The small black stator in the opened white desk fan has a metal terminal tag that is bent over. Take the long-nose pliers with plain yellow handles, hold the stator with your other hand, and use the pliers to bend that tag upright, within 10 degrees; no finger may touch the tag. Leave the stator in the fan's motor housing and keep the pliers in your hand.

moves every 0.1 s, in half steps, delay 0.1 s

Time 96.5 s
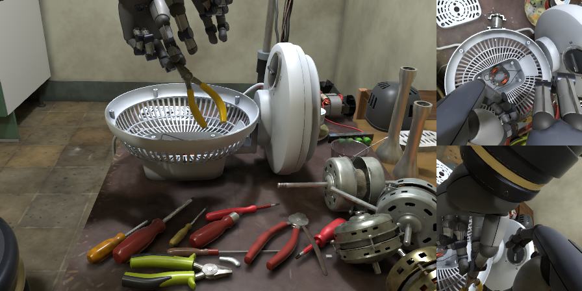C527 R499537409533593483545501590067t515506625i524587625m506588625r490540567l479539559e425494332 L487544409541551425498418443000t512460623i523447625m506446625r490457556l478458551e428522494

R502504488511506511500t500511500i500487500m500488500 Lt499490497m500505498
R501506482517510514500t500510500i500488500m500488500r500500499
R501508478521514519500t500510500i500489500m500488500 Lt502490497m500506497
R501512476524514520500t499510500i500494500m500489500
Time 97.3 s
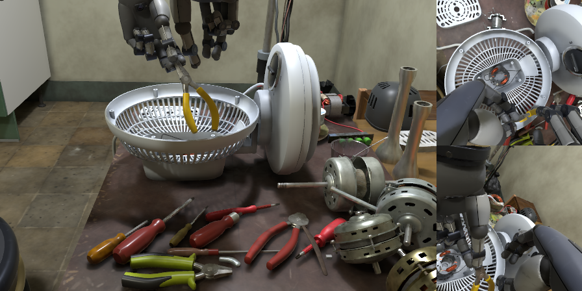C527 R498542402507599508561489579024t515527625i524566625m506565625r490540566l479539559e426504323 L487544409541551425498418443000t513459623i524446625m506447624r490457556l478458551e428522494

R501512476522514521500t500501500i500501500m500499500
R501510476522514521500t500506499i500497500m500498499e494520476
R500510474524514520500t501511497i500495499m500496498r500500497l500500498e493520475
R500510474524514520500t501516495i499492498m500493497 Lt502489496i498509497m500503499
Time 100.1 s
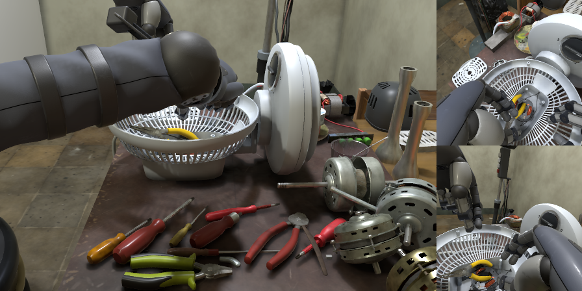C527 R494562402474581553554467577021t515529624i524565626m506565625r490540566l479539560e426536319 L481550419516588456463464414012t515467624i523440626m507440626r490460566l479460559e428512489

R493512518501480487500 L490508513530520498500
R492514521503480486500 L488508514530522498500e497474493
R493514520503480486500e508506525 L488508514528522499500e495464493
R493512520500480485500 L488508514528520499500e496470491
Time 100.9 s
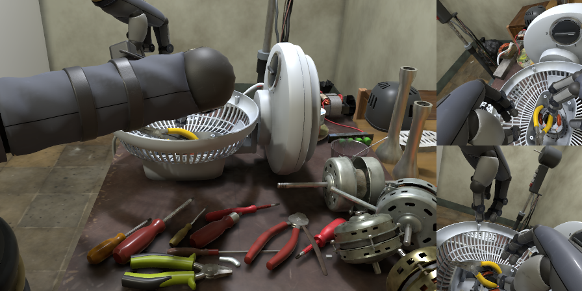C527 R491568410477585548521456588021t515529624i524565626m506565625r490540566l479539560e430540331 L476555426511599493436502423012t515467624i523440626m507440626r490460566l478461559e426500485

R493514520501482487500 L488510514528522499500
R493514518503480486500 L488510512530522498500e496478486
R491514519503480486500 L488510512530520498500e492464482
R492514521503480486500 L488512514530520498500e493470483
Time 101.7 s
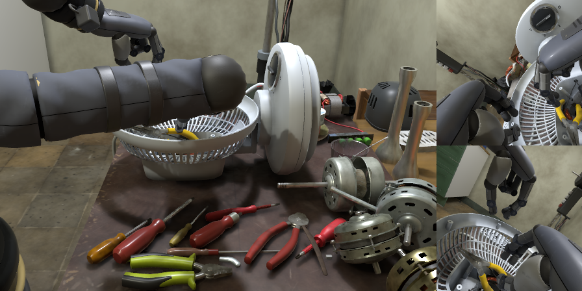C527 R488574419482588544485453587021t515529624i524565626m506565625r490540566l479539560e432541346 L471559434517593531417531454012t515467624i523440626m507440626r490460566l478461559e425492480

R491514519501482487500 L488512514528520499500
R493512518501482487500 L488512514528518499500
R496510515502486488500 L489510511522514500500
R498506510501490493500 L492506508514510498500
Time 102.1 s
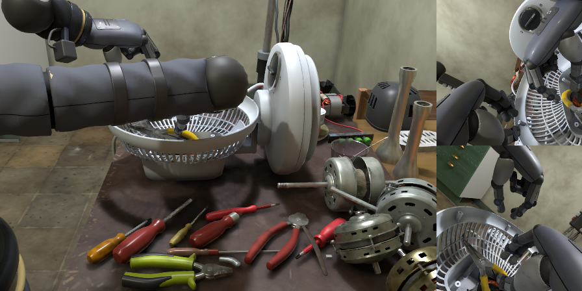C527 R486577422485589543470454584021t515529624i524565626m506565625r490540566l479539560e432540353 L469561437523586546412539472012t515467624i523440626m507440626r490460566l478461559e425491478

R498502505500494496500 L497502503506506499500
R499500503499498498500
hold
hold
R500502500498498501500
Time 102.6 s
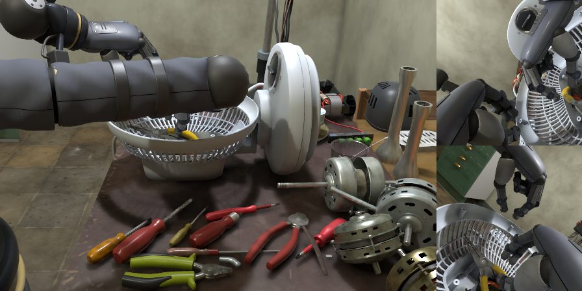C527 R486577423485589543467455583021t515529624i524565626m506565625r490540566l479539560e432540355 L469561438524584548412540475012t515467624i523440626m507440626r490460566l478461559e424490478

R498506501498496501500
R495512504499496498500
R496518506499496498500
R496520506
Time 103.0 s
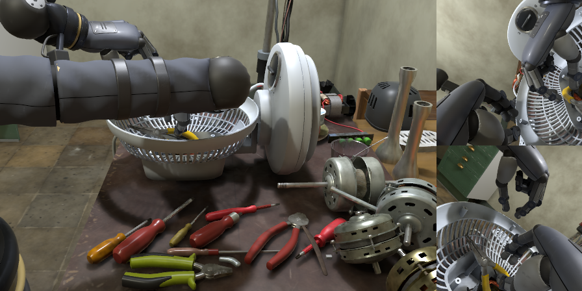C527 R486579423485590542465456583021t515529624i524565626m506565625r490540566l479539560e432540359 L469561438524584548412540475012t515467624i523440626m507440626r490460566l478461559e424490478

R497516508
R498512505
R498510505
hold
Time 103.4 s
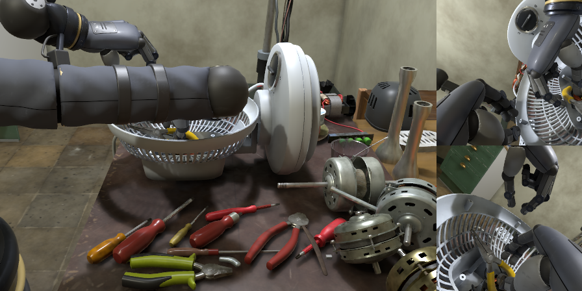C527 R485582425484590541465456582021t515529624i524565626m506565625r490540566l479539560e432541361 L469561438524584548412540475012t515467624i523440626m507440626r490460566l478461559e424490478

hold
hold
Rt500506500i500494500m500495500
hold
Ri500494500m500495500
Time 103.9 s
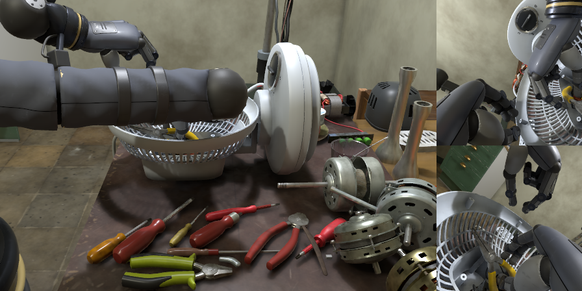C527 R485583425484590541465456582016t515531624i524562626m506563625r490540566l479539560e432541361 L469561438524584548412540475012t515467624i523440626m507440626r490460566l478461559e424490478

Rt500505500i500494500m500495500
Rt500504500i500494500m501500500
Rt500504500i500497500m500501500
Rt500505498i499496498m500496498
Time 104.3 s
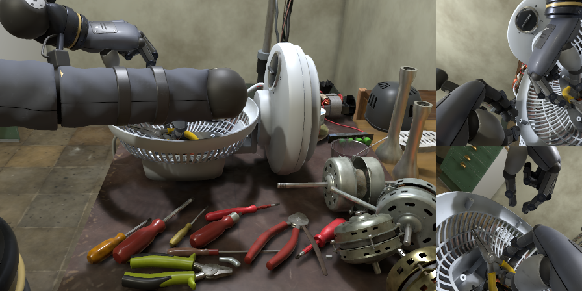C527 R485583425484590541465456582008t515535625i525557627m507560626r490540566l479539560e432541361 L469561438524584548412540475012t515467624i523440626m507440626r490460566l478461559e424490478

Rt501514494i497491496m499491496r500501498l500500498
Rt502521491i497487494m499488495r500500497l501500497
Rm499490496
Ri498489496r500500497l501501497
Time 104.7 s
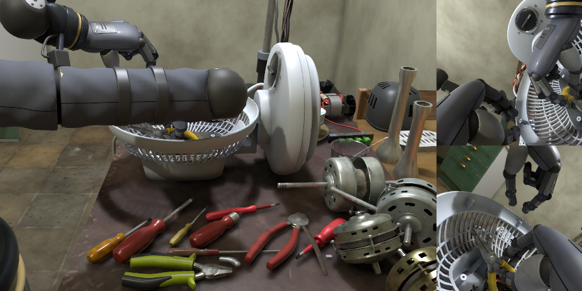C527 R485583425484590541465456582005t515537624i524555625m506558625r490540564l479539558e432541361 L469561438524584548412540475012t515467624i523440626m507440626r490460566l478461559e424490478

Rr500500497
Rt502517494i498492497m500492497l500500498
Rr500500497l500500498
Rl500500498
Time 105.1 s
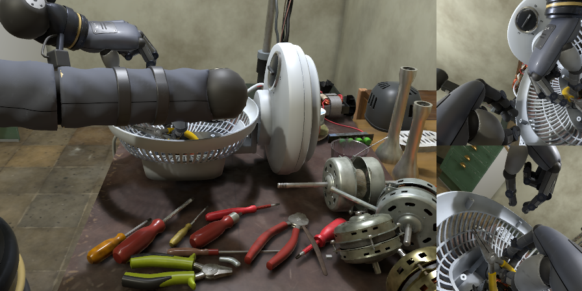C527 R485583425484590541465456582005t515537624i524555625m506558625r490540560l479540555e432541361 L469561438524584548412540475012t515467624i523440626m507440626r490460566l478461559e424490478

Rr500501497l500501498
hold
Rt502516494l500501498
Rr499501498
R500498500t503518493i497491496
R500496500l500501499
R497490499r500502499
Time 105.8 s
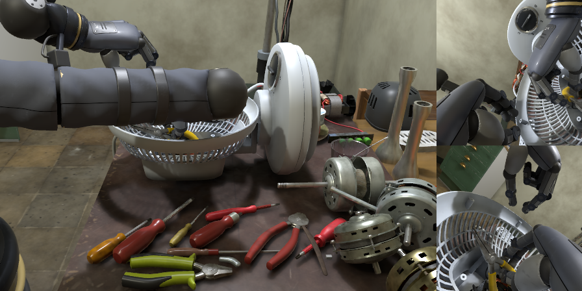C527 R485583425485590541465456582005t515537624i523555625m506558625r490541556l478541551e432541361 L469561438524584548412540475012t515467624i523440626m507440626r490460566l478461559e424490478

R497486499
R497482497
R498476496
R501476493500502500500
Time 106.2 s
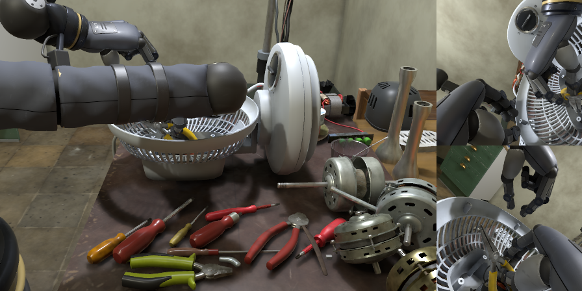C527 R484580425484590541465456583004t515537624i523555625m506558625r490543556l478542551e432540357 L469562438524584548412540475012t515467624i523440626m507440626r490460566l478461559e424490478

R503482486499502498500t502521491i499490496m500490495
R504490474498504496500t502523490i498489496m499489495
R506496467498506496500t502520491i498490496m499490495e501498452
R506502469498506496500
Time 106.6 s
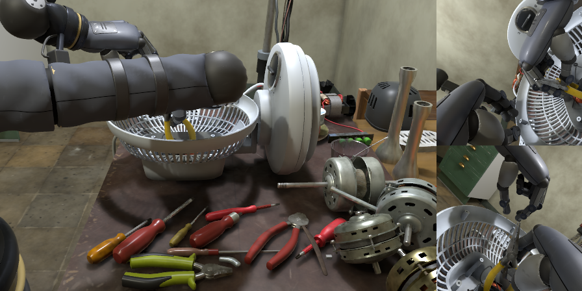C527 R486577420488590541466457584000t515545621i522552624m505551622r490543556l478542551e432540349 L469561438524584548412540475012t515467624i523440626m507440626r490460566l478461559e424490478

R506502478i498488495
R503500488501502497500t500491503i501503501m501503503r500497510l501497509
R501500493t501502500i500498499m501501501r500497509l501497508
Rt500496503i501503501m501502503r500498509l501498507
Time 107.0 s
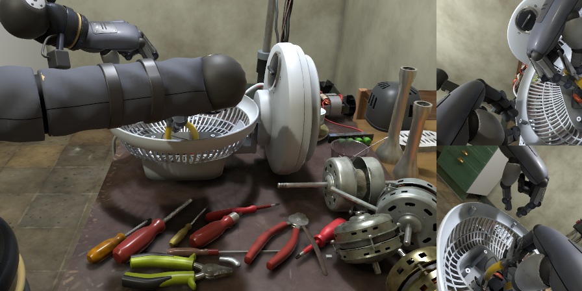C527 R487577416490591541467458585000t515543622i523553625m506552623r490541560l479540555e432540345 L469562438524584548412540475012t515467624i523440626m507440626r490460566l478461559e424490478

Rt500500502m500498502
Rm500500501l500500501
Rt501510496i499493498m500495497r500500499l500500499
Rt502521490i498488495m499491494r500500497l500500497
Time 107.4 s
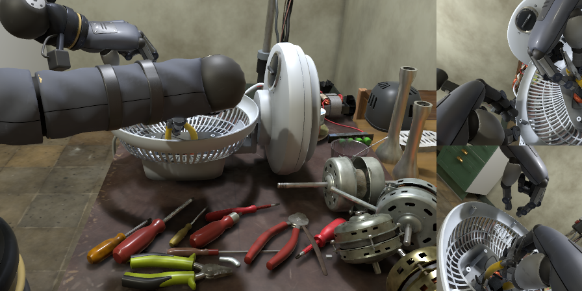C527 R486577416490591541467458585000t515542625i524555625m506552625r490540566l479539559e432540345 L469561438524584548412540475012t515467624i523440626m507440626r490460566l478461559e424490478

Rt503526486i497485494m499488493
R500498500t503524488r500500497
R500494500t503522489i496488495r500500497l501501498
R500490500t501521489l501501498
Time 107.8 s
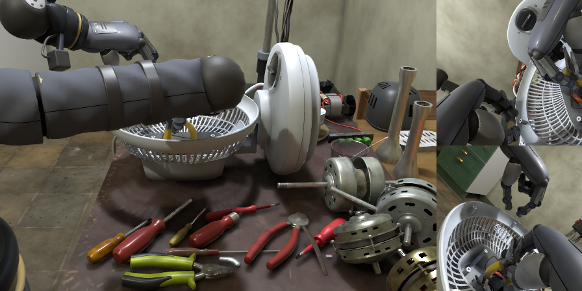C527 R486577416490591541467458585000t517546623i525552625m508550624r490540562l479539556e432540345 L469561438524584548412540475012t515467624i523440626m507440626r490460566l478461559e424490478

R500488500t502522489r500500497l501501498
R500486500r500500497l500500498
R500482500i497487494l500500498
R500482500r500501497l500500498
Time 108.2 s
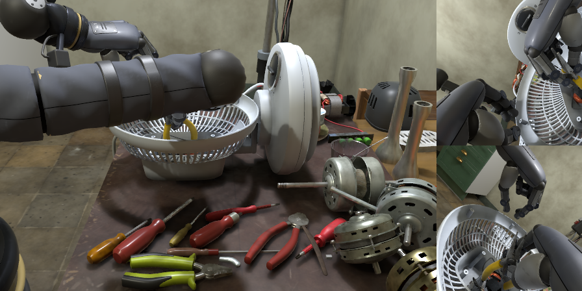C527 R486574417490591541467458585000t517546623i523553625m508550623r490540559l479540554e432539345 L469561438524584548412540475012t515467624i523440626m507440626r490460566l478461559e424490478

R500486500l500501498
R499490498
Rr500501499
Rl500501499
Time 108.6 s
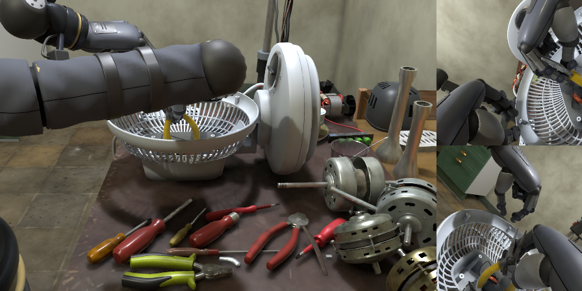C527 R486572416490591541467458585000t517546623i524552625m508550623r490541557l479541551e432538344 L469562438524584548412540475012t515467624i523440626m507440626r490460566l478461559e424490478

Rr499502499
hold
Lt500505500i500495500m500495500
R498496501 L498496501493502499500
R498490501 L499490503484504498500
R500484500 L500484504474508496500
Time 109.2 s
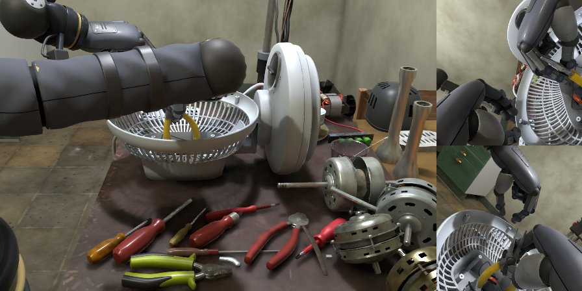C527 R486572416490591541467458585000t517546623i524552625m508550623r490543556l478542551e432538344 L469561438525586545412539475020t514471624i523436626m507436626r490460566l478461559e424490481

R500478500 L499480503467510494500
R498472501 L497478503465510495500
R496466502 L498480505464510496500
R496460502 L500480504463510494500
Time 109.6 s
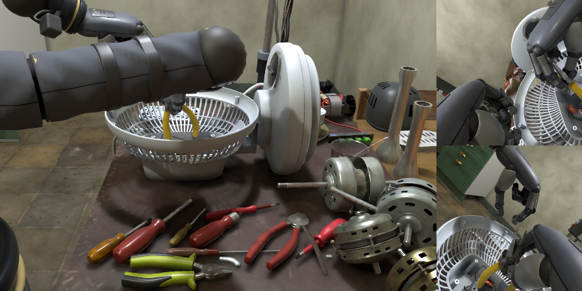C527 R486567417490591541467458585000t517546623i524552625m508550623r490543556l478542551e433536343 L469557437530593522411536472022t514472624i523435626m507435626r490460566l478461559e419490495

R495458504 L500482504463510494500
R492456506 L499484503463510494500
R490454507e502474490 L501486502463510494500
R488454507 L501486502463510494500
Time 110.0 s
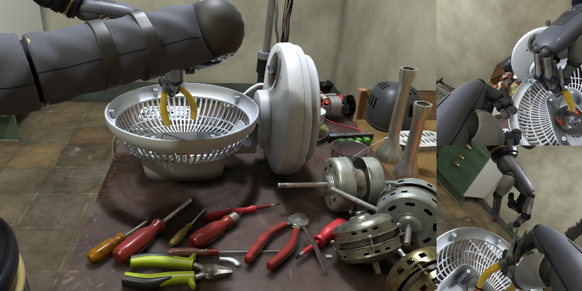C527 R485558417490591541467458585000t517546623i524552625m508550623r490543556l478542551e433532341 L469554437535594493410531469022t514472624i523435626m507435626r490460566l478461559e412494510

R486454508 L501488502463510494500
R486456508 L502488499463510494500
R486458508 L502490499463510494500
R486464508 L502494499463512494500
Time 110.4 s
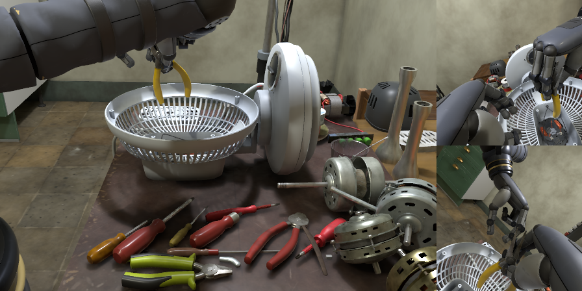C527 R482548419490591541467458585000t517546623i524552625m508550623r490543556l478542551e433528339 L469551436537586466409526468022t514472624i523435626m507435626r490460566l478461559e405502522

R487468510 L502496499463512494500
R489474509 L503496497461510495500e470540537
R492478506 L504498494461510495500
R494486502 L504500494463510494500
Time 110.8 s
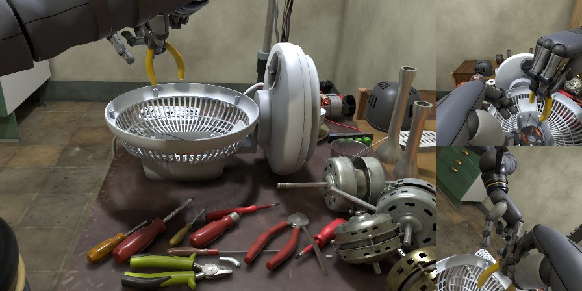C527 R479542421490591541467458585000t517546623i524552625m508550623r490543556l478542551e433525339 L470549434536572440407521469022t514472624i523435626m507435626r490460566l478461559e399511530

R496492502 L505502496465510495500
L505502496470508495500
L503502492472508497500
Re502500499 L502502490474508496500e487576510
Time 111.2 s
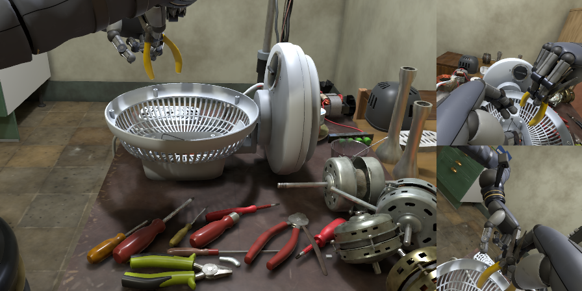C527 R479541422490591541467458585000t517546623i524552625m508550623r490543556l478542551e433525339 L471549432534554423406517470022t514472624i523435626m507435626r490460566l478461559e396520534

L504502494476506495500e484606504
L506506498477506497500e480610500
L505504496477506497500e478602494
R499500498 L503506492472508497500e476610484
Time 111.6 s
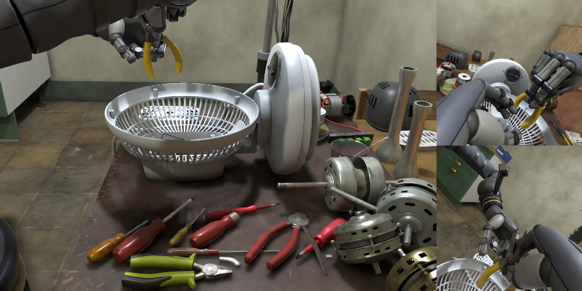C527 R479541422490591541467458585000t517546623i524552625m508550623r490543556l478542551e433525339 L471549431530539413405514473022t514472624i523435626m507435626r490460566l478461559e392542534

L504508490467508494500e474614474
L507508491465508493500e473608468
L506508489465508495500e475594463
L505508491472506497500e481570467
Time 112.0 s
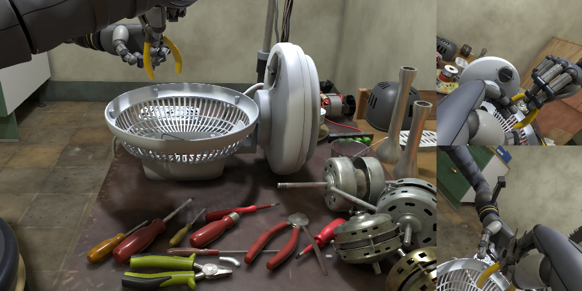C527 R479541421490591541467458585000t517546623i524552625m508550623r490543556l478542551e433525339 L472550428526517405404512476022t514472624i523435626m507435626r490460566l478461559e387563528

L504506494480504498500e487546475
L503502497488502498500
hold
hold
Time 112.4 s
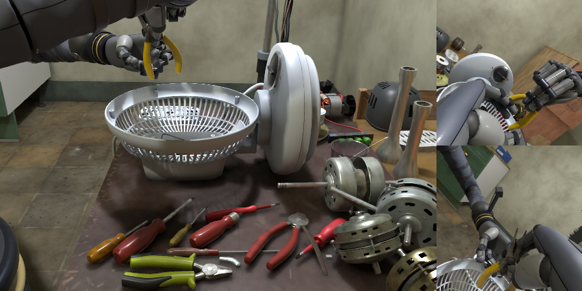C527 R479541421490591541467458585000t517546623i524552625m508550623r490543556l478542551e433525339 L473550427523504403403510477022t514472624i523435626m507435626r490460566l478461559e385570525

hold
hold
L501500491502500499500t501498500i500502500m500502500
L502500484504498498500t501493499i500504499m499504499r500500499l501499499
L505498481t501497499i500502499m500502499r500500499l501500500e509522476
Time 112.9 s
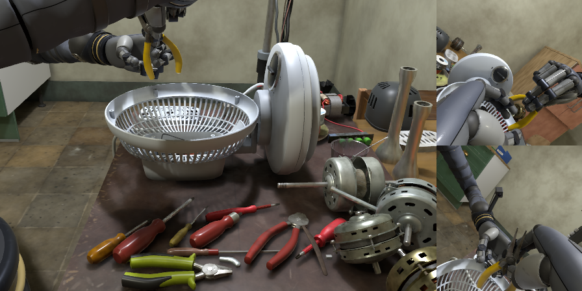C527 R479541421490591541467458585000t517546623i524552625m508550623r490543556l478542551e433525339 L473550426524505403403510477020t515471624i523436626m507436626r490460566l478461559e386571523

L505498481504498498500t500500501i501500500r500500501e509524475
L506500482t500502501i500498501r500500501l500500501
L504500485502498499500m500499501
L502500490502498499500e504516483
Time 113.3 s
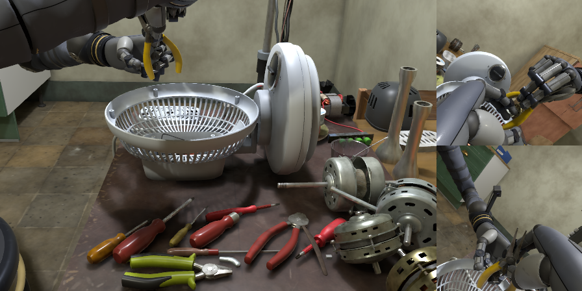C527 R479541421490591541467458585000t517546623i524552625m508550623r490543556l478542551e433525339 L474550422525507403404512476018t515470625i524436626m507437625r490460567l479461560e388574519

L499500494502498499500e501514487
Le499508492
L499498498
hold
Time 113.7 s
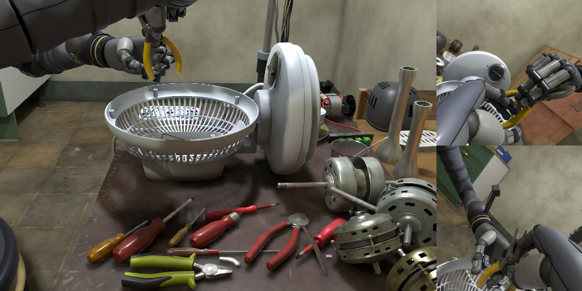C527 R479541421490591541467458585000t517546623i524552625m508550623r490543556l478542551e433525339 L475550421526507404404512475018t515470625i523436626m506437626r490460567l479461560e388576517

L500500500
Lt500495500i500506500m500505500
Lt500494500m500506500
Li500507500m500506500
Lt500495499i500507499m500506499
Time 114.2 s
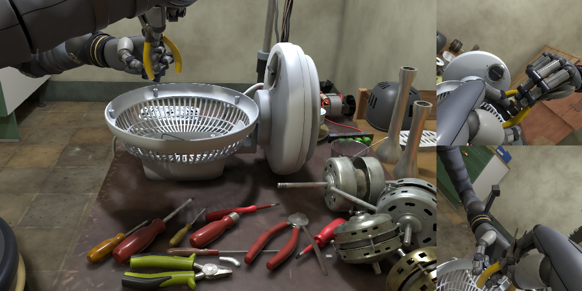C527 R479541421490591541467458585000t517546623i524552625m508550623r490543556l478542551e433525339 L475550421526507404404512475010t515466625i523441626m507441626r490460567l479461560e388576517

Li500504498m500503498r500500499
Lt501488496i499506497m499505497r500500497l500500498
Lt502481493i498508497m499508496l501500497
Lt502480493i498509497r500500497
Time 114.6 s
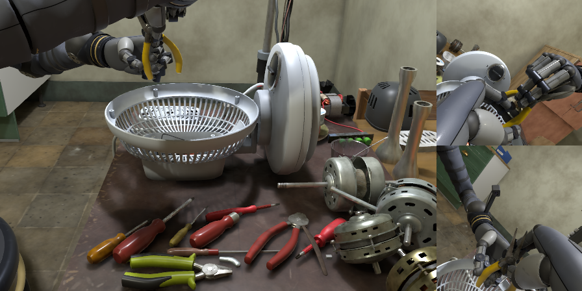C527 R479541421490591541467458585000t517546623i524552625m508550623r490543556l478542551e433525339 L475550421526507404404512475008t515465625i524442625m506442625r490460565l479461559e388576517

Li498510497m499509496r500500497l501499497
Li498510496r500500497
Lr500500497l500500498
Lr500500497l500500498
hold
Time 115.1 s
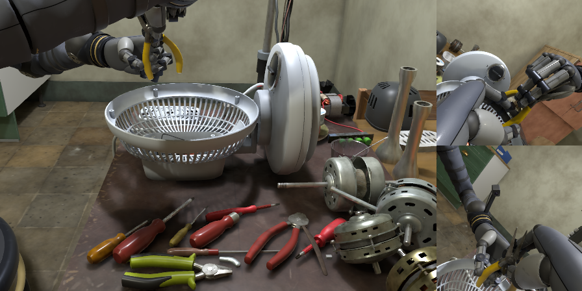C527 R479541421490591541467458585000t517546623i524552625m508549623r490543556l478542551e433525339 L475550421526507404404512475007t515464624i523443625m505442625r490460560l479460554e388576517

Lm500509496r500499497l500499498
hold
Rt501517492i497490496m498492496
Rt500506498i499497499m499498499 Lr500499498l500499498
Rt500499500i500501500m500501500
Rt500498500i500502500m500502500
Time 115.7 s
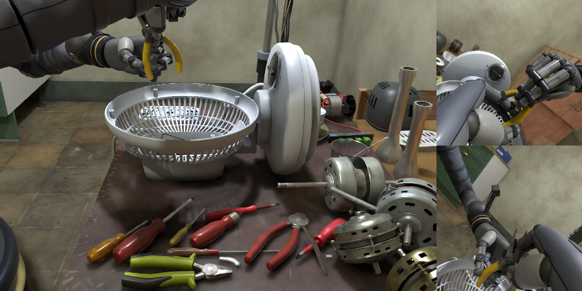C527 R479541421490591541467458585000t517545623i524553625m508550624r490543556l478542551e433525339 L475550421526507404404512475007t515464624i523443625m506442625r490459556l478459551e388576517

Rt500497500i500503500m501503500 Lr499498499
Rt499494500i500505500m501507500r500499501l500499501
Rt498484501i500512500m500513500r500497503
Rt498474501i500519500m501521501r500498506l501498505
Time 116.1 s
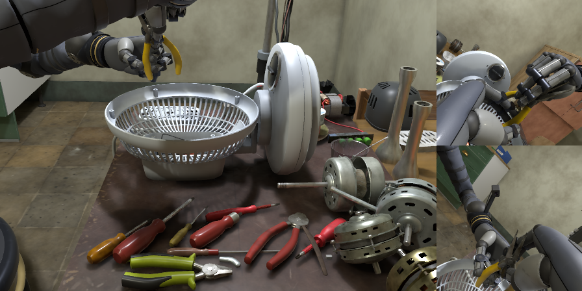C527 R479541421490591541467458585005t516538623i524559625m509557624r490541557l478541551e433525339 L475550421526507404404512475007t515464624i523443625m506443625r490457556l478458551e388576517

Rt499477501i500517500m499519501r500499504l501499504
Rt499486500m498513501r500500503l501498504
Rt500496500r500500502l500499505
hold
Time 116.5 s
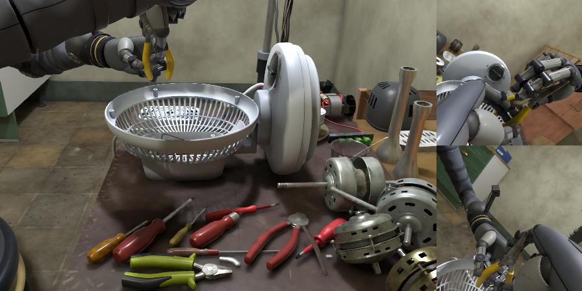C527 R479541421490591541467458585045t515517624i524576625m507576625r490540562l479539556e433525339 L475550421526507404404512475007t515464624i523443625m506443625r490457556l478458551e388576517

Rr500500502
Rr500500502
Rt500497500i500503500m500503500r500500502
R502498499r500500502
R506494498r500500502
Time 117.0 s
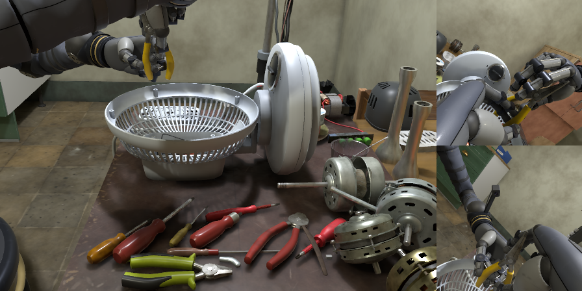C527 R479541421490591541467458585048t515515624i524578625m507579625r490540565l478539560e433525339 L475550421526507404404512475007t515464624i523443625m506443625r490457556l478458551e388576517

R512490497
R517486495
R523482492
R524480490
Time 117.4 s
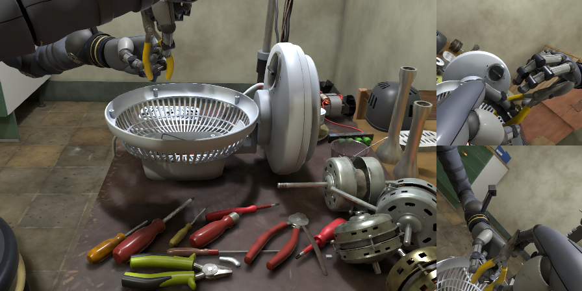C527 R483538420490591541467458585050t515514624i524579625m507580625r490540566l478539560e433522343 L475550421526507404404512475007t515464624i523443625m506443625r490457556l478458551e388576517

R515488494
hold
R500498500
hold
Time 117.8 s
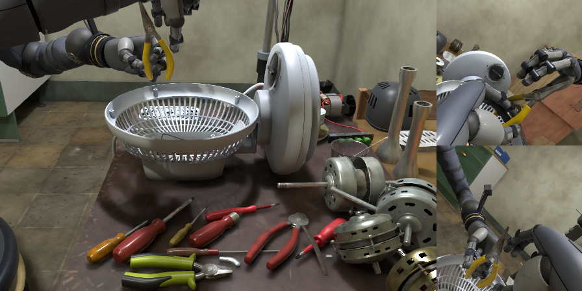C527 R485536419490591541467458585050t515514624i524579625m507580625r490540566l478539560e434521345 L475550421526507404404512475007t515464624i523443625m506443625r490457556l478458551e388576517

hold
R500500500
R505500496t500495500i500505500m500505500
R513498490
R525496483499500498500 L502500499502500499500
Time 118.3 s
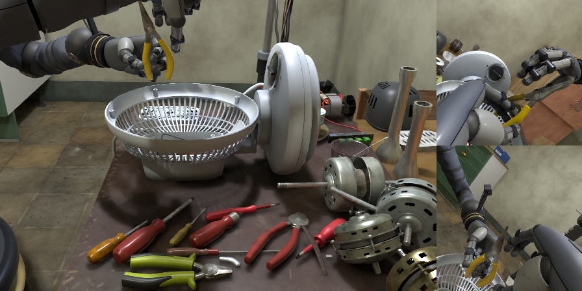C527 R486536418490591541467458585057t515511624i524583625m507583625r490540566l478539560e434520347 L475550421526507404404512475007t515464624i523443625m506443625r490457556l478458551e388576517

R535498474498502494500 L504500500507502497500
R537508474495502489500 L508500503514506492500e513476514
R533518475491504480500 L512500503521508489500
R529528481489506474500 L517502504527510486500e524454520
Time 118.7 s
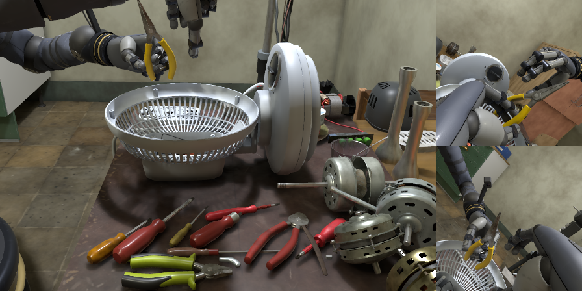C527 R493538413498592538465464586060t515510624i524584625m507584625r490540566l478539560e434517352 L476551421523515404404519480007t515464624i523443625m506443625r490457556l478458551e390572519

R527534482487508471500 L519500503530510483500e526448521
R526536485487508469500 L518502506530510483500e526444521
R526536485487508469500 L518502506530510483500e526438521
R526536485489508470500 L517502504530510483500e528428519
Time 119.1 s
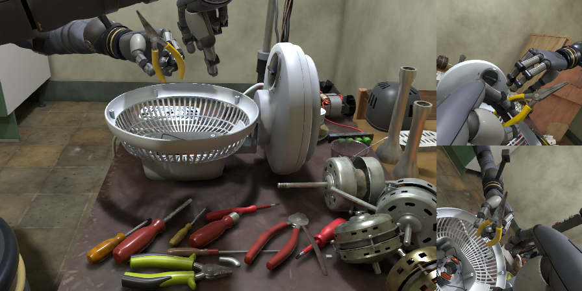C527 R500545409521594529464480591060t515510624i524584625m507584625r490540566l478539560e433520342 L480552422519533408406534493007t515464624i523443625m506442625r490457556l478458551e396560524

R523538483490508472500 L519504503530510483500e529422516
R523544482489506474500 L519504503530512485500e529420512
R520548481490506476500e493514464 L518504506530512485500e527418508
R518552481492506475500e491516463 L517502504530510483500e526412504
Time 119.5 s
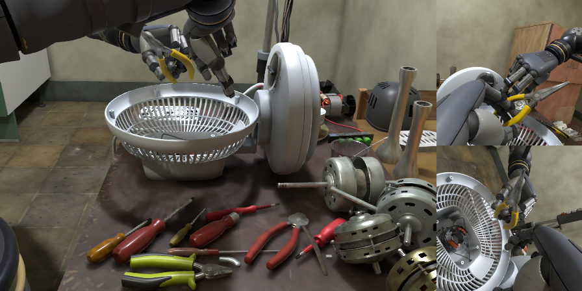C527 R506554405540590520466494594060t515510624i524584625m507584625r490540566l478539560e432523334 L484554423517551416411545509007t515464624i523443625m506442625r490457556l478458551e402543526

R517554480492506477500 L516504502530510483500t501481492m500508496e525410498
R517554480491504480500 L516506502530510483500
R516550482491504480500 L516506502530510483500
R513544486492504482500 L516506502530512483500
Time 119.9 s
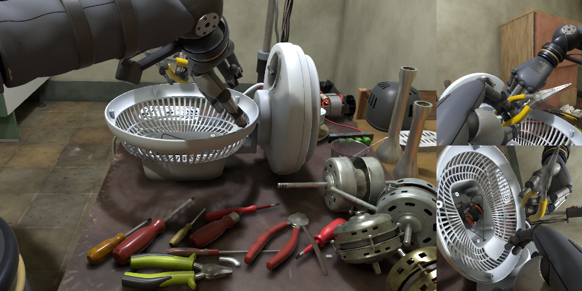C527 R510566401554583513470506595060t515510624i524584625m507584625r490540566l478539560e430527328 L487556424518566427419552526007t514464624i523443625m507442626r490457556l478458551e407526525

R510532487496504484500 L519506503530510485500
R506520493 L516508502530510485500
R503508497498502496500 L516510502530510483500t502482494m499510496
L516510502530510483500
